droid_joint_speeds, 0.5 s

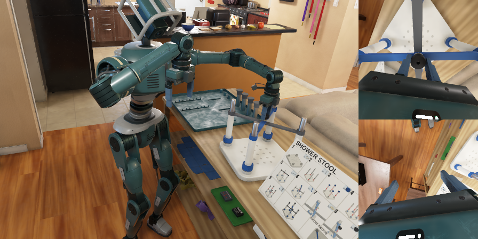R joints 105 43 -69 109 -68 115 -108, 376 -177 479, 0 0 -100, 0 100 0, 110. L joints 90 50 -91 78 91 -90 22, 533 329 267, -3 0 -100, 11 99 0, 36. Torso joints 488. Base. Camera 962 -927 909, -54 69 -48, 78 63 4

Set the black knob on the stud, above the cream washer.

[0.00, 0.00, 0.00, 0.00, 0.00, 0.00, 0.00, 0.00, 0.00, -0.01, 0.01, -0.01, -0.01, -0.02, -2.13, 0.70, -0.001, 0.000, 0.000, 0.000]
